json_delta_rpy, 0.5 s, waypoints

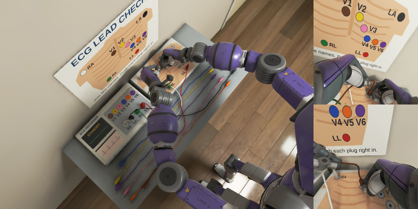R 719 -150 55, 13 56 -82, 97 -24 -1, 0, tips 15 38 122, 17 55 123, 6 44 73, -10 40 64. L 707 -92 149, 21 -76 -62, -97 -26 0, 0, tips 15 -39 125, 17 -51 126, 6 -45 62, -10 -43 55. Base. Camera 401 243 1054, 20 -21 -96, -75 -66 -1

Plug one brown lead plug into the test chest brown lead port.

{"right": {"position": {"x": 2.0, "y": 5.4, "z": 7.4}, "rotation": {"roll": -0.2, "pitch": -0.3, "yaw": 0.0}, "thumb": {"thumb_x": 0.8, "thumb_y": 1.8, "thumb_z": 0.4}, "index": {"index_x": 0.5, "index_y": -1.6, "index_z": 0.1}, "middle": {"middle_x": 0.1, "middle_y": 0.1, "middle_z": -5.6}, "ring": {"ring_x": 0.0, "ring_y": 0.0, "ring_z": -4.3}}, "left": {"position": {"x": -0.1, "y": 0.1, "z": 0.2}, "thumb": {"thumb_x": 1.8, "thumb_y": -21.2, "thumb_z": -8.2}, "index": {"index_x": 3.8, "index_y": 18.8, "index_z": -7.6}, "middle": {"middle_x": 0.0, "middle_y": 0.0, "middle_z": -0.1}, "ring": {"ring_x": 0.0, "ring_y": 0.7, "ring_z": 0.6}}, "base": {"forward": 0.0, "left": -0.1, "turn_left": 0.0}}
